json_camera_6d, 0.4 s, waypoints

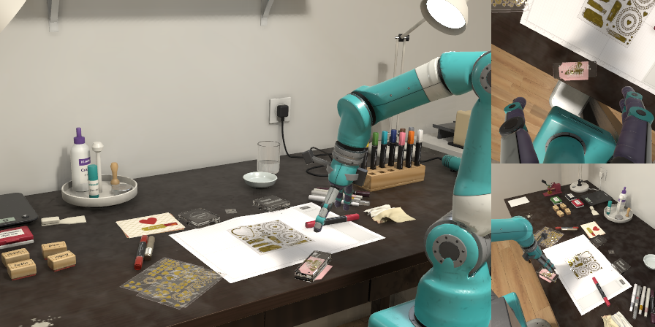R 170 105 1219, -20 91 37, 46 -25 85, 106, tips 0 -72 117, 10 70 119, -10 71 119. Camera 581, 1 -96 -29
{"arm": {"position": [0.170, 0.105, 1.219], "rotation": [-0.864, -0.341, 0.370, 0.463, -0.251, 0.850], "gripper": 0.106, "thumb": [0.000, -0.072, 0.117], "index": [0.010, 0.070, 0.119], "middle": [-0.010, 0.071, 0.119]}}

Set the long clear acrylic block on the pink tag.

{"done": true}
